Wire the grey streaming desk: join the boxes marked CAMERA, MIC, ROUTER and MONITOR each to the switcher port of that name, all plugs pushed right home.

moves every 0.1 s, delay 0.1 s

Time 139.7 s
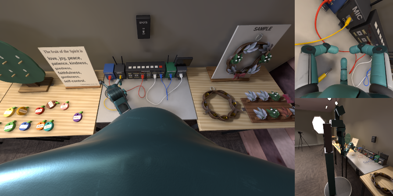C565 R450660345516569571594467511032t500476637i521512636m479512637e490645259 E501564

R511515468490515503500
R511518469490515503500
R512523469491515502500
R511525469491515502500
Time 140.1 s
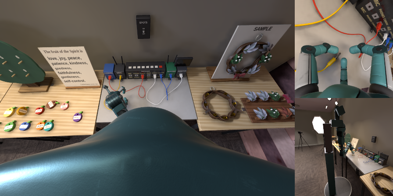C565 R455667332527578556596471494032t500476637i521512636m479512637e492646253 E501564

R509521475493512502500
R504511487496506501500
hold
hold
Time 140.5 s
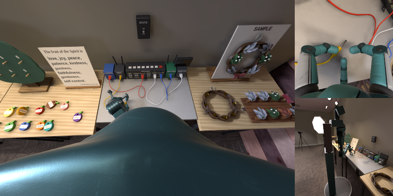C565 R458674323532583546595472484032t500476637i521512636m479512637e496647248 E501564

hold
hold
R497504498500493500500t500503500i498499500m503499500
R494509496500487500500t500506500i496498500m504497500
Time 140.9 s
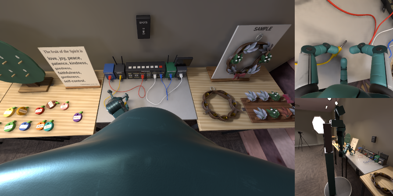C565 R458674323532583546595472485032t500476637i521512636m479512637e496647248 E501564

R494513497500488500500
R497514499t500504500i496498500m505497500
R499510500t500503500i496498500m505497500
Rt500503500i496498500
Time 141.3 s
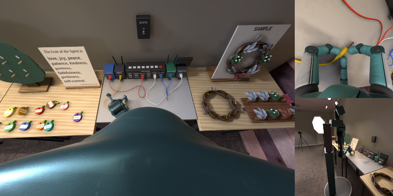C565 R456679323526583550596472497021t500482637i517510636m484509637e498647245 E501564

Rt500504500i496498500m504498500
R500502500t500504500i496498500m504498500
Rt500499500i496498500m499500500
Ri496498500
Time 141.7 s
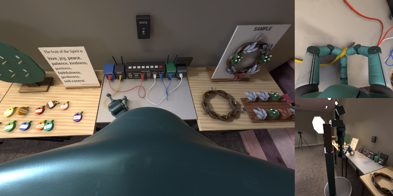C565 R456679323526583550596472497014t500485637i513507636m487508637e498647246 E501564

Rt500503498i498499498m504498497
Rt500505497i496498497m506497497
hold
Rm506497497
